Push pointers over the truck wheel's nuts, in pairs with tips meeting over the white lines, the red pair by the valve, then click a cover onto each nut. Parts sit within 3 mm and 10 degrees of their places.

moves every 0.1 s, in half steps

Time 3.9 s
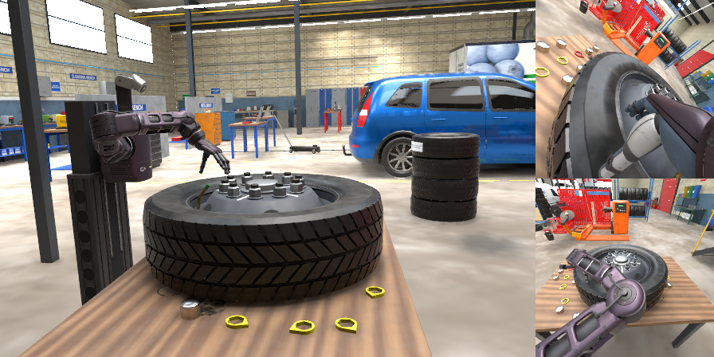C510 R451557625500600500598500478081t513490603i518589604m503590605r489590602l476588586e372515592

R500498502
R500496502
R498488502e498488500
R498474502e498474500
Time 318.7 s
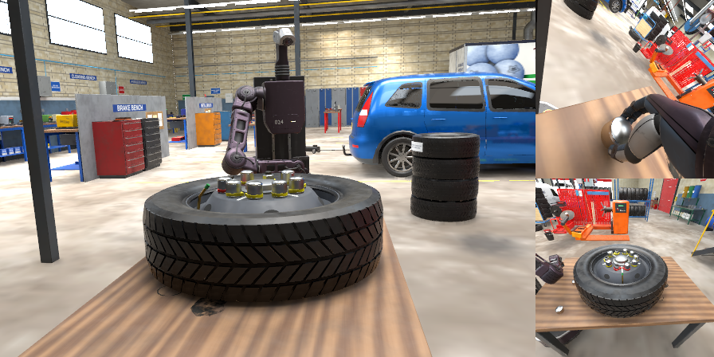C510 R549610707500600500595500530038t513514604i520565605m505564605r492533554l483533548e465557678

Rt501512498i500492499m500494499l501500498
R502494500r500500498
R500482500t500512498r500500498l500500498
R500466498i499493499r500500498l500500498e500488484
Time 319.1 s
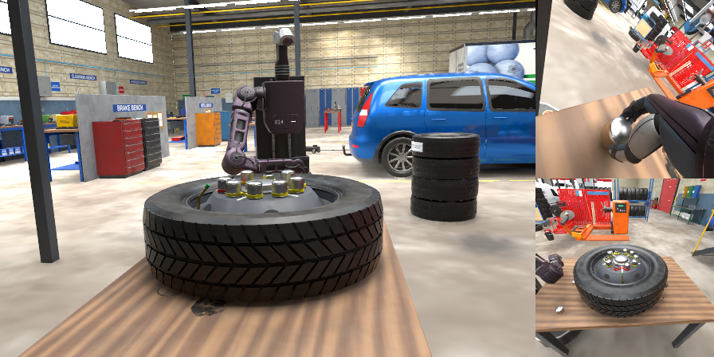C510 R549609707500600500595500530038t513514604i520565605m505563605r492533552l483533546e464557678

R500450496e500484478
R494436488500502498500r500500498l500501498e494476472
R484426472e482466466
R476424456500504500500
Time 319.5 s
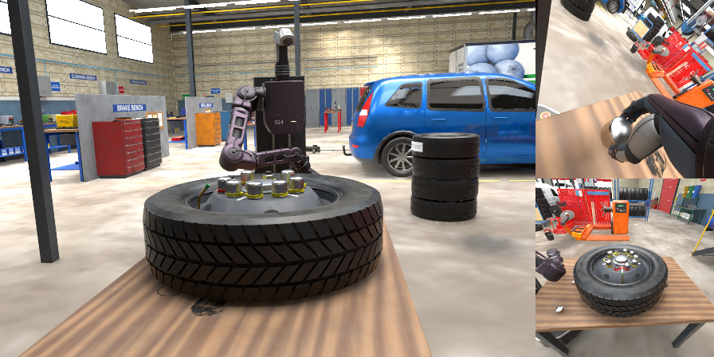C510 R547597704501600500596499529038t512514604i520565605m505563605r492533549l482534544e463552672

R469426446500506502500r500501499l500501499
R467430442500508502500
R465434440500506500500
R465436438500506500500
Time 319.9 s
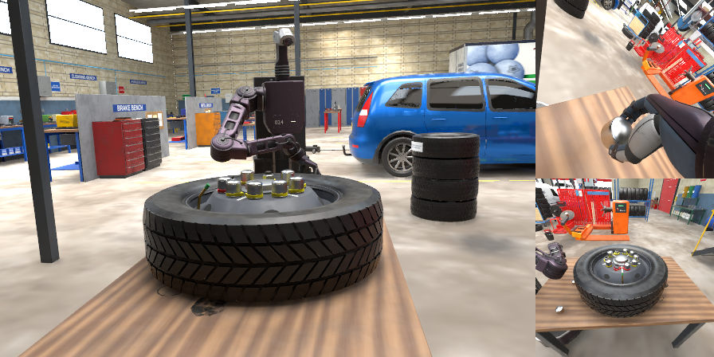C510 R539580691501600500597499524038t512514604i520565605m505563605r492534548l482534543e455541665

R463438436500508500500r499501499l500501499
R463442436500508500500
R463442434502508500500
R461444434502510500500
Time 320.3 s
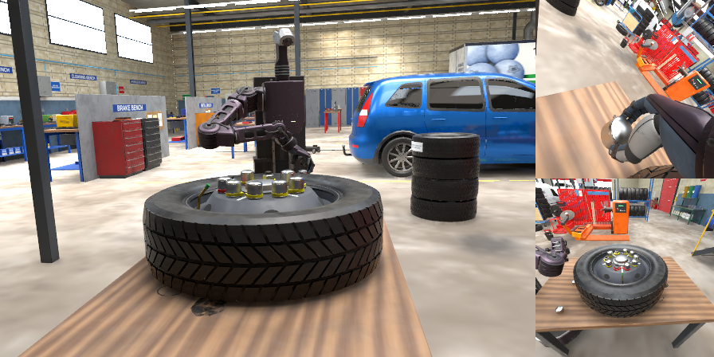C510 R531568678501600500598499519038t512514604i520565605m505563605r491535547l482535543e444528661

R461446432500512500500r500501499
R459448430500514502500
R457450428500516502500
R457454428500518500500
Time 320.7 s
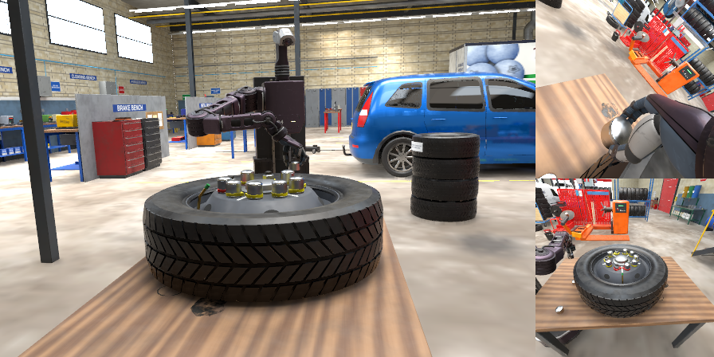C510 R523558663501600500600499509038t512514604i520565605m505563605r491536547l482535542e434517662

R457458428500520500500
R455462424498522500500
R453466426498524500500
R451470424500526500500
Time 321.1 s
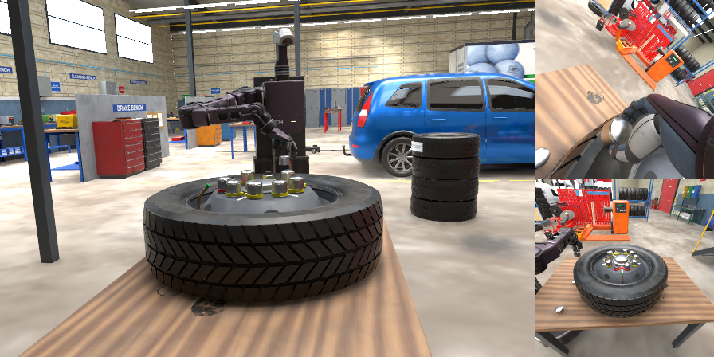C510 R513550648502600500600498493038t512514604i520565605m505563605r491536547l482535542e427510667

R451474424500528502500
R453478422500530502500
R451480420498532502500e486478510
R449482423498530500500
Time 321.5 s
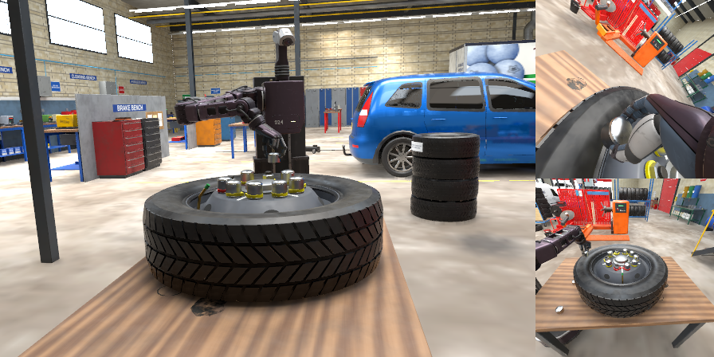C510 R503546632501600500596499472038t512514604i520565605m505563605r491536547l482535542e423506669

R449484423498528500500
R449486423500526500500
R449486423500526502500
R447488421500526502500
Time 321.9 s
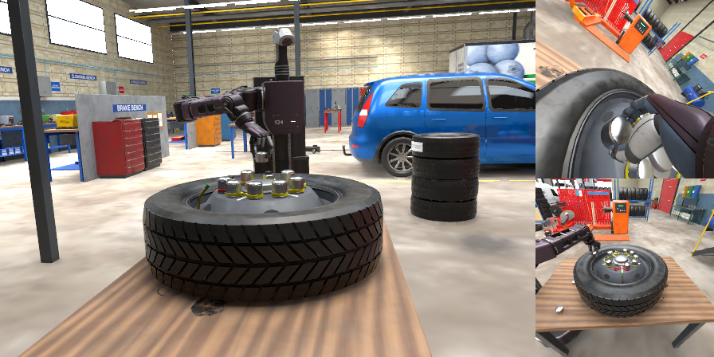C510 R492543616501600500589499455038t512514604i520565605m505563605r491536547l482535542e422504670

R447490421498522502500
R447494423498520502500
R445496423498520502500
R447498423500518500500
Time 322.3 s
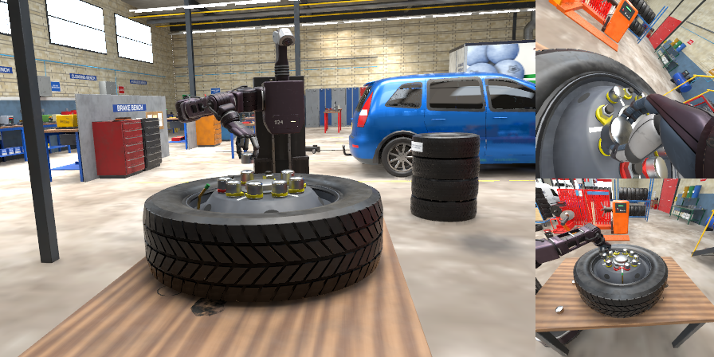C510 R480542599501600500582499442038t512514604i520565605m505563605r491536547l482535542e424504667

R447502423500518500500
R451506430500516502500
R459508440498514502500e528494476
R470512456498510502500
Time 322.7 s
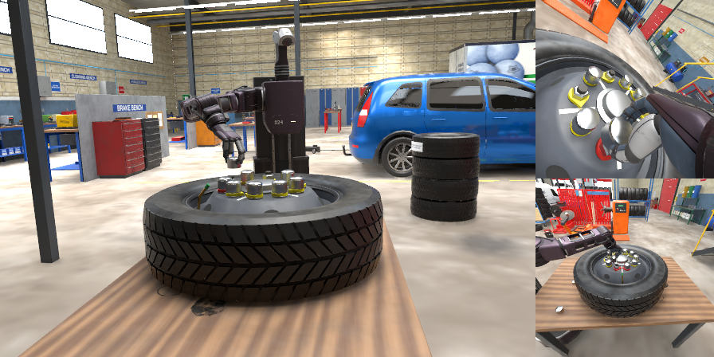C510 R471544586501600501575500434038t512514604i520565605m505563605r491536547l482535542e430504662

R482516472
R492514486
R498510496498502500500
R502506500
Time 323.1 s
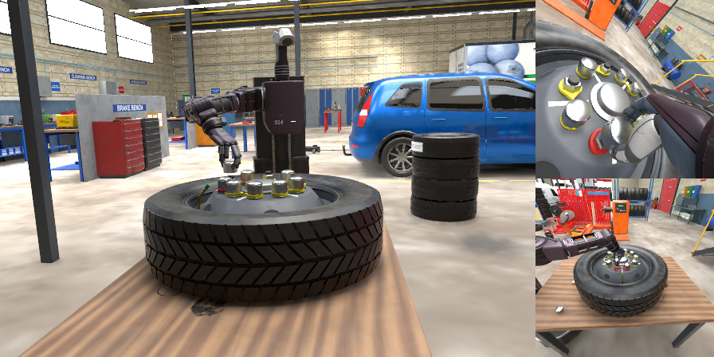C510 R469546582501600500574499433038t512514604i520565605m505563605r491536547l482535542e433504660

hold
R502500502500500502500
hold
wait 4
R504496504
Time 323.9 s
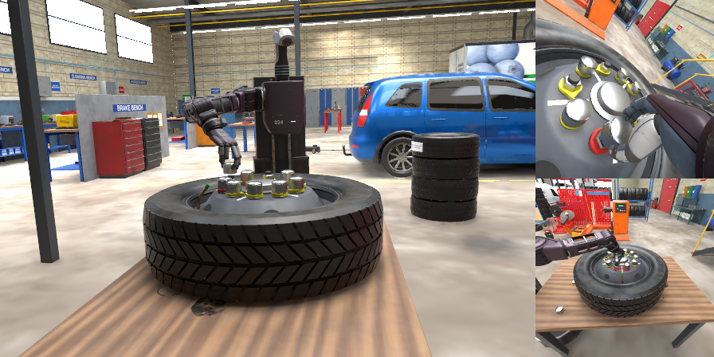C510 R469547582500600500574500432038t512514604i520565605m505563605r491536547l482535542e433505660

R504496506
hold
hold
hold
R500506502t502520496i498488498m501490497r500500501l500499501
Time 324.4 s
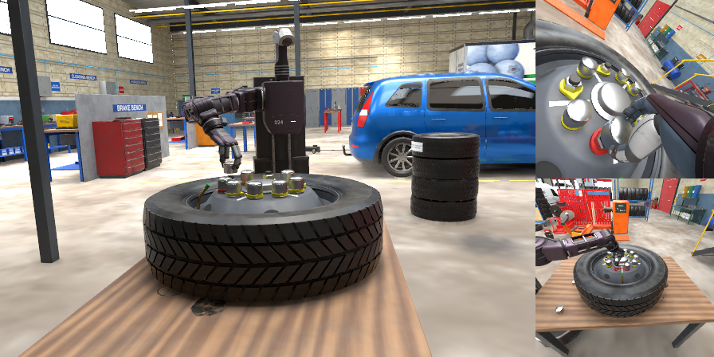C510 R469547583500600500574500432038t512514604i520565605m505563605r491536547l482535542e433505661

R500514504t503530491i498483496m500485495
R500518504t503532490i498482496m500484495
R500518502t503533489i498482496r500501500
R502520502l500501500
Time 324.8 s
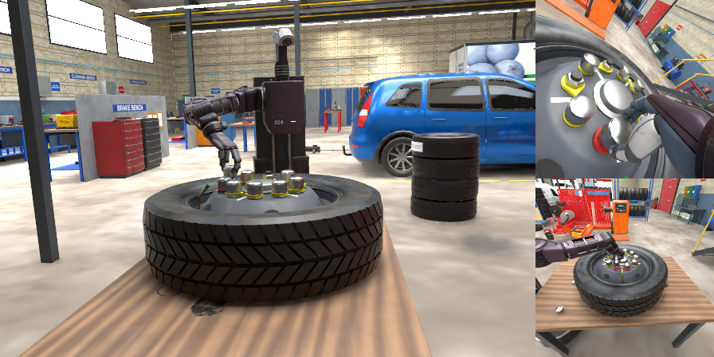C510 R468550583500600500574500432036t512514604i520564605m506562605r491536548l481534543e433506661

R502522502
R502520502
R502520502
R502520504
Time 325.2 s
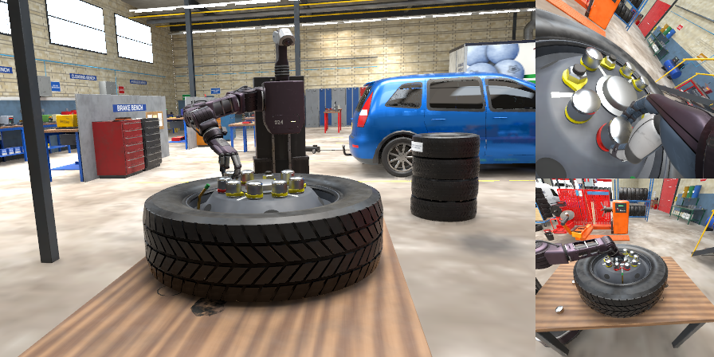C510 R468555583500600500574500432036t512515604i520564605m506562605r491536547l481535543e433509661

R502520504
R502522504
R502528504
R502528504
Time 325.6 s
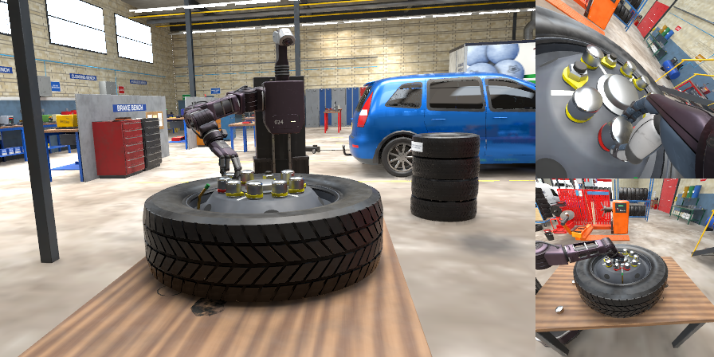C510 R469556583501600499573499432036t511515604i519564605m506563605r491536547l481535543e434510661

hold
R502514504
R500502504
R500494504
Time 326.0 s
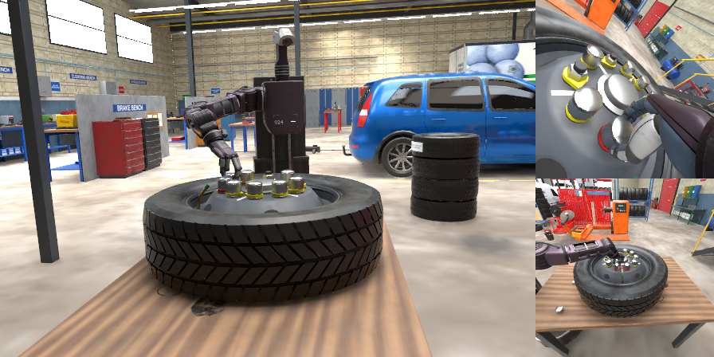C510 R469556583500600499574499432036t510515604i519564605m506563605r491536548l481535543e434510661

R502490504
R502488504
hold
hold
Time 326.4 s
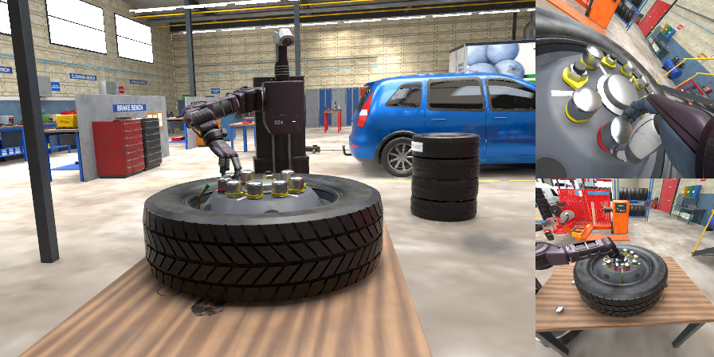C510 R468555583500600500574500432036t511515604i519564605m506563605r491536548l481535543e433509661

R502496504t503525493i499486497m499487496
R502500504t501509499i500495499m500496499
Rt500499500i500501500m500501500
Rt500497500i499503500m501503500
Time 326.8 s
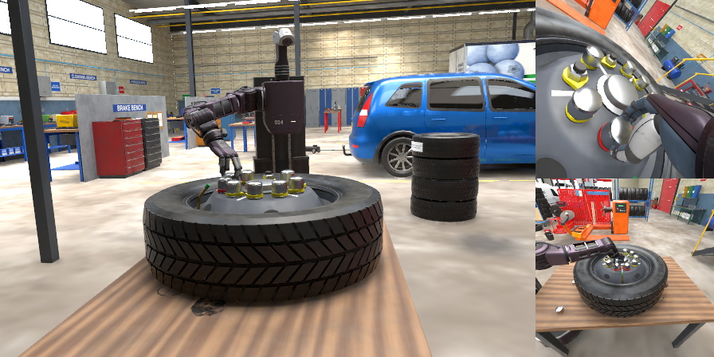C510 R469555583500600500574500432040t511513604i520566605m505565605r491536548l481535543e433509661

Rt500495500i499505500m500505500
Rt501490500i500510500m500510500r500498503l501499503
Rt501493500i500507500m500508500r500499503l500499503
Rt501497500i501502500m500503500r500498505l500499503
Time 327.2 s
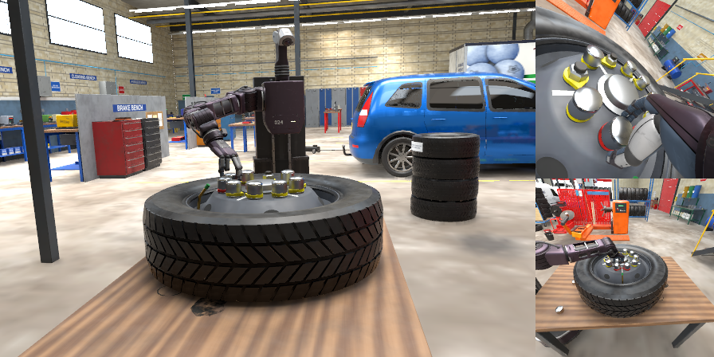C510 R468555583500600500574500432057t512505604i519574606m505574605r492535550l481534546e433509661

Ri500498500r500500503
R502490502t501501500r500500503l501498503
R502478504i500499500r500500502
R498468516500498500500l501499502
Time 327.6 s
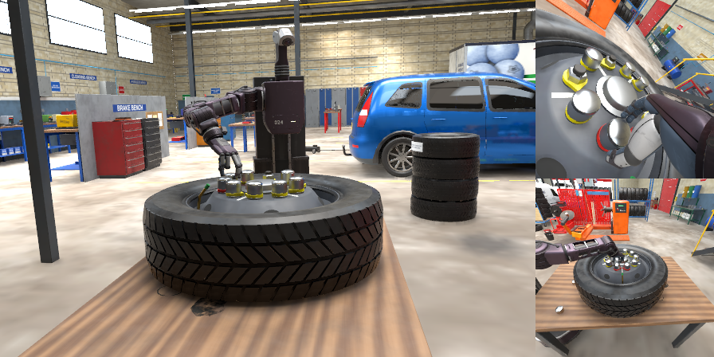C510 R469553583500600500574500432054t512506604i520572606m505573605r492535554l482532549e433509661

R492464538500494500500r500500501l500500501
R485470566500488500500r500500501l500500501e442482545
R479482590500484500500
R475492606500482500500t500497500i500503500m500503500r500499501
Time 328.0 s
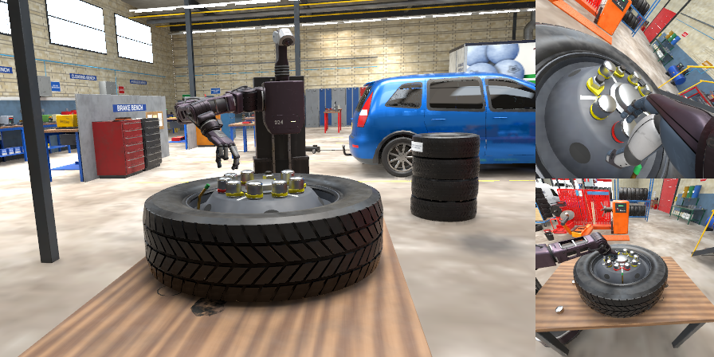C510 R465548597500600499579500439054t512506604i520572606m505573605r492534555l482532550e423505669

R473496612500480500500
R473500612502480500500t500498500m500502500
R475502610502480500500
R475504608502480498500
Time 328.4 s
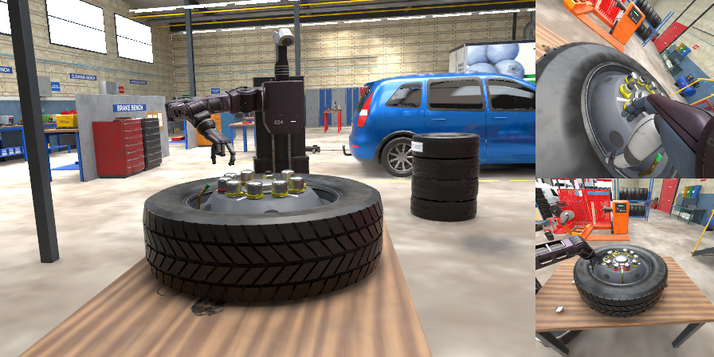C510 R460548616499600499586500449059t512504604i520575606m505575605r492534556l482532550e410504686

R473504608502478498500
R473506610502478500500
R473508610502478500500
R473516608502478500500
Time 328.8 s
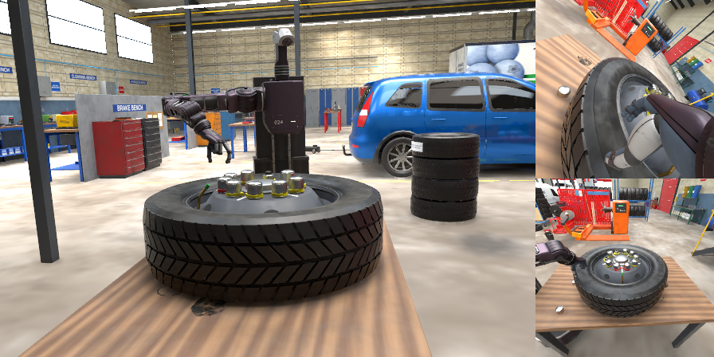C510 R453549640500600499593500463059t512504604i520575606m505575605r492534556l482532550e402499703

R475530604502476500500
R477546600502476500500
R479558592502476500500
R481570582502476500500
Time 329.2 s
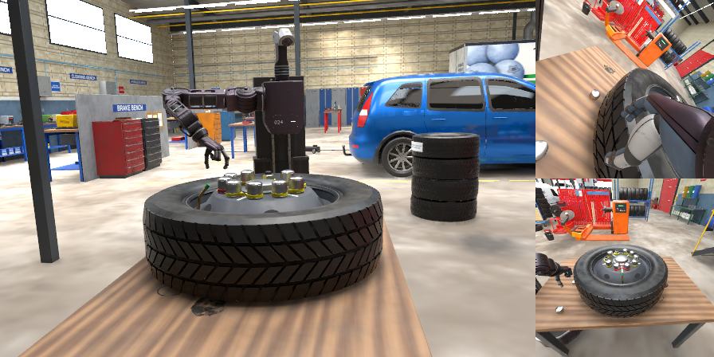C510 R449557658500600499597500477059t512504604i520575606m505575605r492534556l482532550e400492718

R483580574502476500500
R487586566502478500500
R489590560502480500500
R491594556500480500500
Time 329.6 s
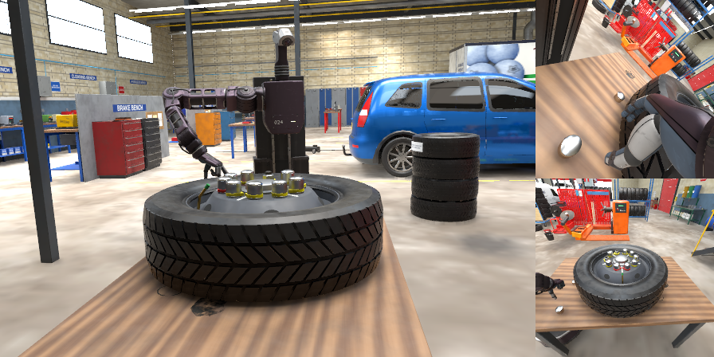C510 R445577673501600500600499494059t512504604i520575606m505575605r492534556l482532550e400492719

R490596550500482502500
R492590542500486502500
R496580530500490502500
R498562516500494500500
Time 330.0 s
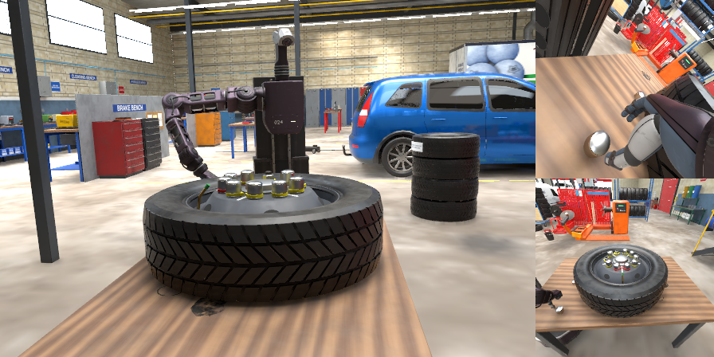C510 R444595681500600500600500504059t512504604i520575606m505575605r492534556l482532550e400499714

R500544508500496500500
R500528504
R502516502
R502508500
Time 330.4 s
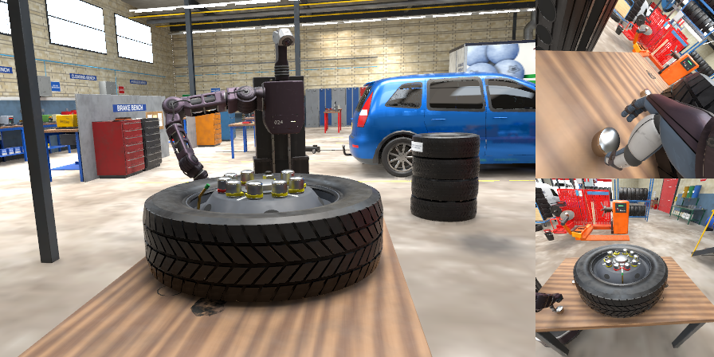C510 R443600682500600500600500505059t512504604i520575606m505575605r492534556l482532550e401503711

hold
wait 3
R502500498
hold
R502500496
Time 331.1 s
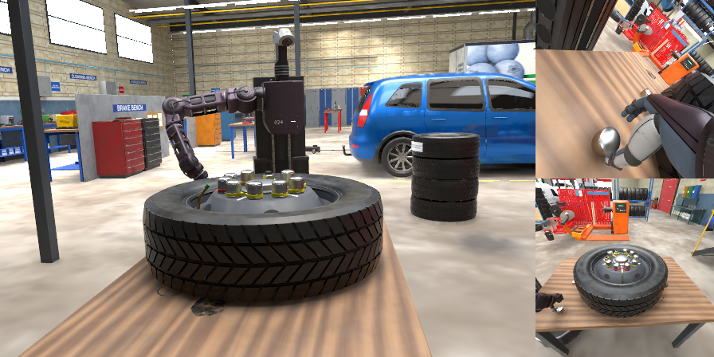C510 R443601681500600500600500505059t512504604i520575606m505575605r492534556l482532550e401503711

R502500498
hold
hold
R500510498
R498520496
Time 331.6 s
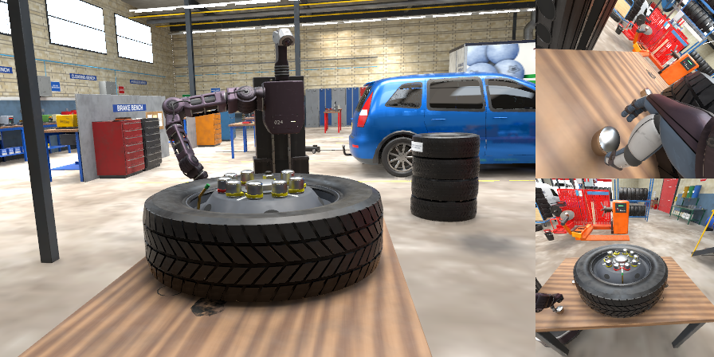C510 R443601681500600500600500505059t512504604i520575606m505575605r492534556l482532550e401504710

R498530496
R500532496500500502500
R502530498e508520478
R502524500t500507500i500495500m500494500
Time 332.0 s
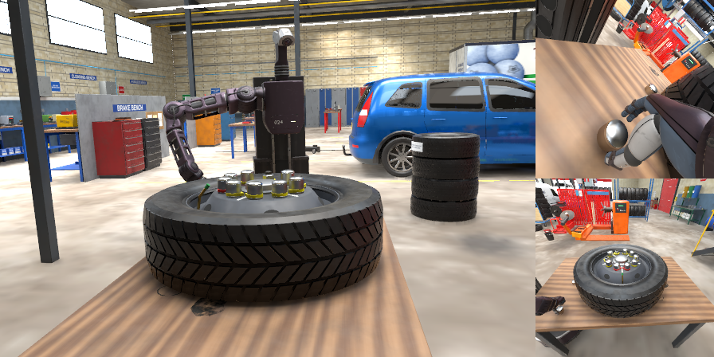C510 R443608681500600500600500505059t512504604i520575606m505575605r492534556l482532550e403508707

R502516498t500513500i500489500m500488500
R502512502t500513500i500489500m500488500
Rt500511500i500489500m500488500
Rt501500500i500499500m500500499
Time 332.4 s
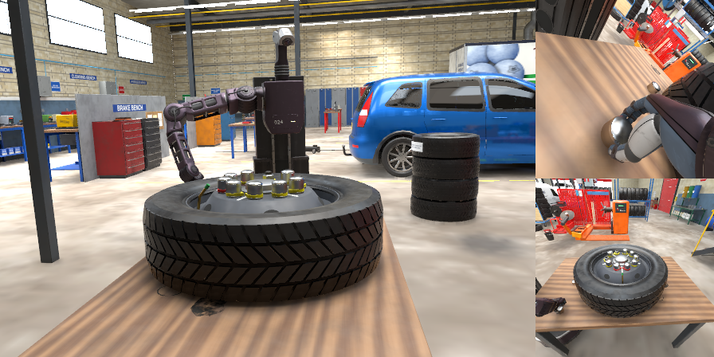C510 R443610680500600500600500505039t512514605i520566606m505564606r492534556l482532550e403510705

Rt501505499i499498499m500499499r500500499l500501499
Rt501510498i499496499m500498498r500500497l501500498
Rt501511498m500496499l501500498
Rt501512498i500492499m500494499l501500498
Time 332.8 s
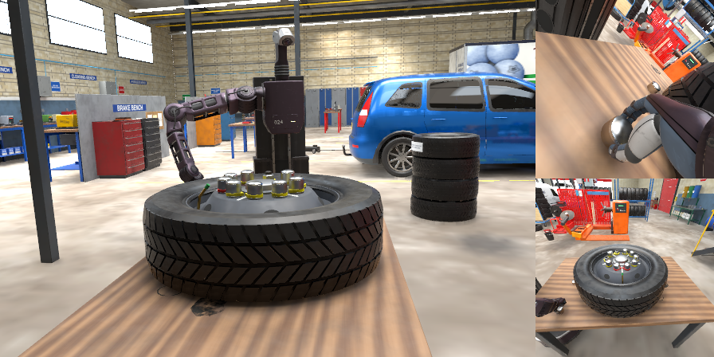C510 R443610680500600500600500505038t512515604i520566605m505564605r492534553l482533548e403510705

Rr500500498l501500498
R502492500r500500498
R502482500r500500498l500500498
R502466498
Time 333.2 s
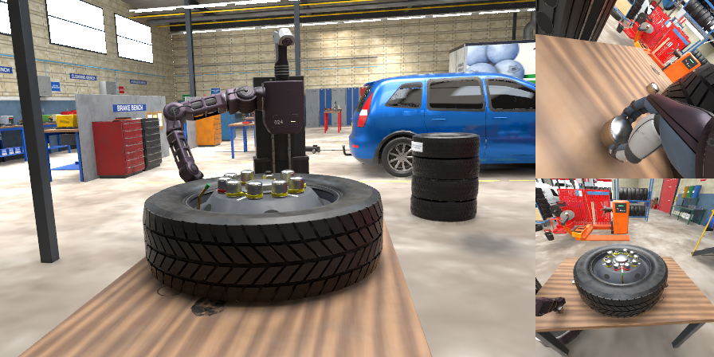C510 R443608680499600500600501505038t512515604i520566605m506564605r492533551l483533546e403508706

R504450498r500500498l500500498
R508434494500504500500
R514422486500510500500
R520414478500514500500r500501498l500501499
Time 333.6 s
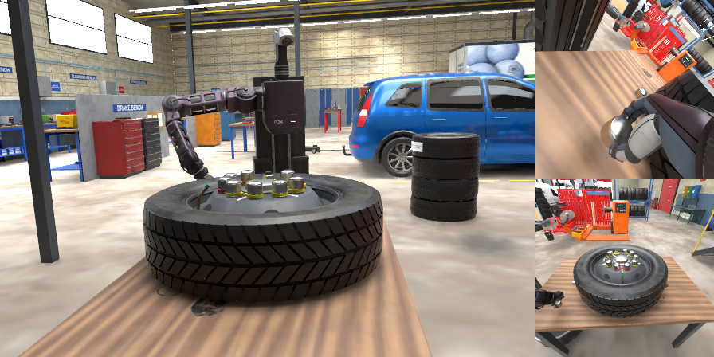C510 R444597679499600500600501502038t512515604i520566605m506564605r492533549l482533544e401501712

R522414472500516500500
R524416468502518500500
R528418464502520498500
R530418462500520498500
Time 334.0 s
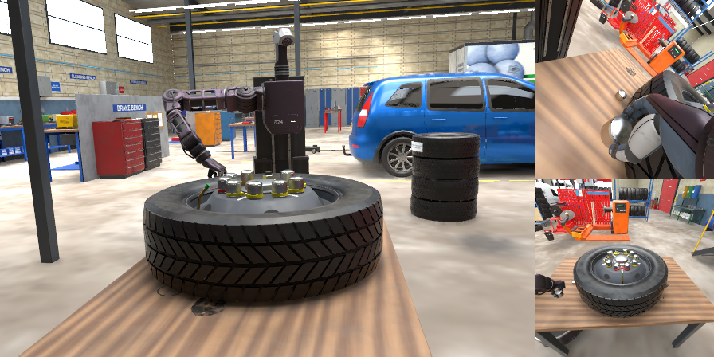C510 R449577672500600500599500487038t512515604i520566605m506564605r492534548l482534543e400495718

R530418462500520500500
R532420460500522500500
R532422458500524500500
R534426454500524500500
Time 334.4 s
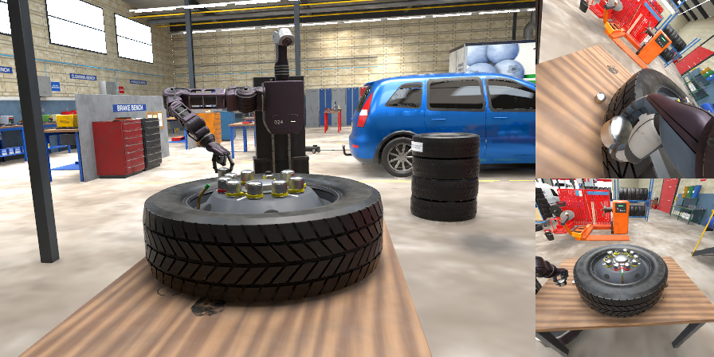C510 R455561664499600500596501472038t512515604i520566605m506564605r492534548l482534543e400492719

R536428450500524500500
R539434446500524498500
R541438442500524498500
R543446438500524500500
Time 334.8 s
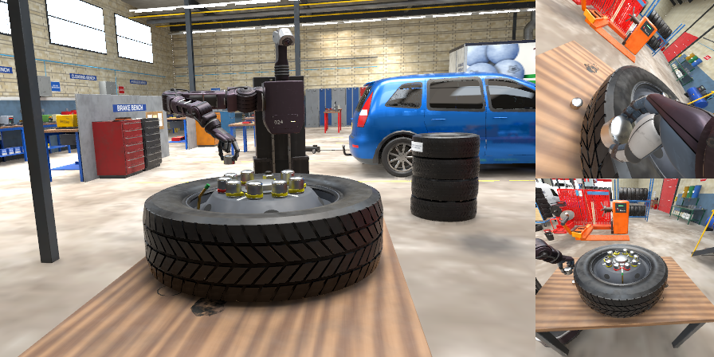C510 R462548653500600500590500457038t512515604i520566605m506564605r492534548l482534543e400494713

R547454432500524500500
R549464428500524500500
R549474426498524500500e523518420
R551482423498524500500e531518418
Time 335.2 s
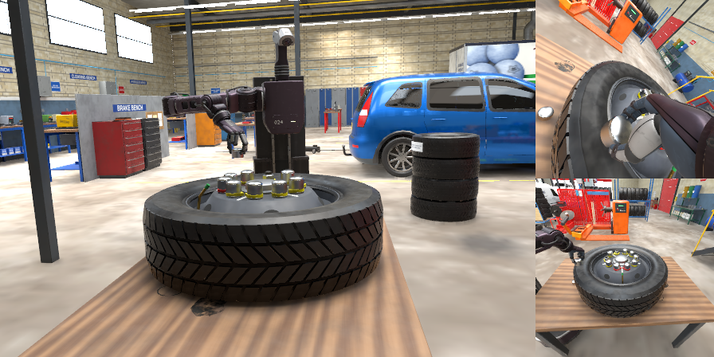C510 R472541638500600500582501442038t512515604i520566605m506564605r492534548l482534543e404500698

R553486423498524500500e535518420
R553494425500522500500e541516420
R553498423500522500500e545514424
R553502423498522500500t502512498i499493499r500501499l500501499
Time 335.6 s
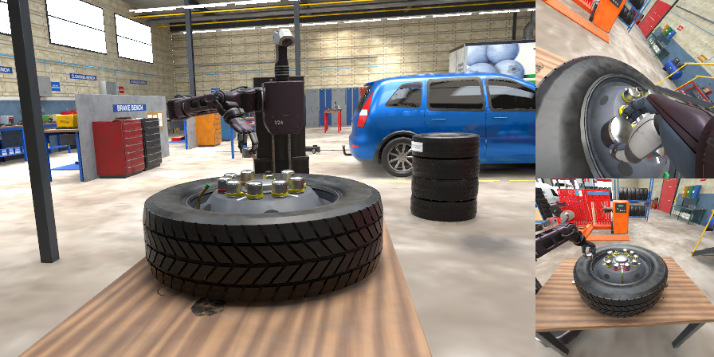C510 R482540622500600501572501430038t512515604i520566605m506564605r492534548l482534543e413503681

R553506423498522500500
R553510425498522500500
R551512425498520502500
R549516432498518502500r499501500
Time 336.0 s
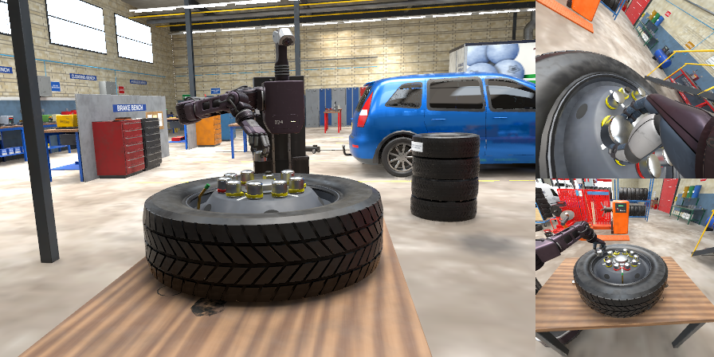C510 R493542606500600501561501421038t513514604i520566605m506563605r492535547l482535542e425506667

R541518442498516500500
R532518458498512500500
R520518474498508500500
R510518488
